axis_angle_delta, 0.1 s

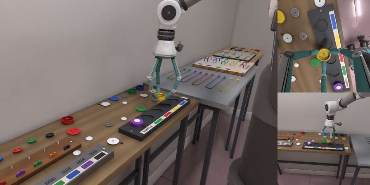R 399 -388 63, 0 0 -100, -71 71 0, 35, tips 0 -23 199, 21 13 199, -19 12 199. Base. Camera 21 338 374, 51 -78 -35, -82 -56 6

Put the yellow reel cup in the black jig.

position: -1.8 -2.2 -1.5; rotation: -0.03 0.00 -1.00 12.9; gripper: 1.9; thumb: 0.0 1.1 -0.3; index: -1.4 -1.0 -0.5; middle: 1.3 -0.7 -0.4
base: 0.0 0.0 0.0
